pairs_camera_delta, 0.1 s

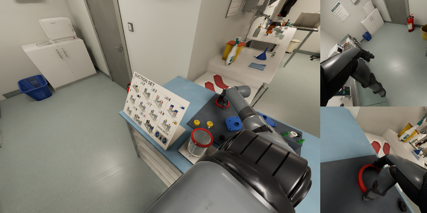R 477 -31 883, 0 69 73, 17 -72 67, 93, tips 16 -9 123, 28 100 125, 6 101 124, -13 40 65. L -576 248 70, 0 71 71, 62 56 -56, 96, tips 17 13 122, 29 -106 123, 6 -107 125, -18 -107 121. Base. Head -38 45. Camera 623, 0 -71 -71

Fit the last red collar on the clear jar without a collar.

R: position x=+1 y=+0 z=+2 rotation rx=+0.5 ry=-0.4 rz=-0.4 grip=-16 thumb thumb_x=+1 thumb_y=+30 thumb_z=+3 index index_x=-1 index_y=-11 index_z=+2 middle middle_x=+0 middle_y=-12 middle_z=+1 ring ring_x=+0 ring_y=+0 ring_z=-3 | L: position x=+1 y=-2 z=+1 rotation rx=-0.1 ry=+0.0 rz=+0.0 | base forward=+0 left=+0 turn_left=+0.0 | head pan=+0.1 tilt=+0.0
